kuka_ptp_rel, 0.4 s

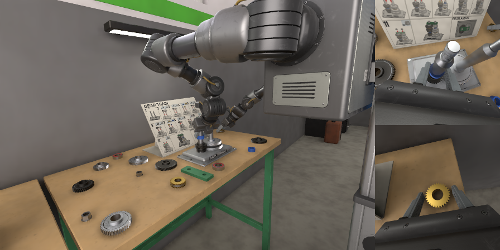R joints 77 31 -121 55 -9 -5 -69, 777 -335 18, 69 15 -71, 22 -98 0, 69. L joints 94 10 -124 121 -58 -58 -1, 520 72 113, 68 -20 -71, -29 -96 0, 35. Torso joints 784. Base. Camera -150 630 358, 79 -57 -22, -60 -80 -6

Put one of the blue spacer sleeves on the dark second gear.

L: PTP_REL {A1 -2.50, A2 0.67, A3 -0.70, A4 -1.71, A5 3.58, A6 -1.68, A7 -4.37}
L: GRIP(25.4)
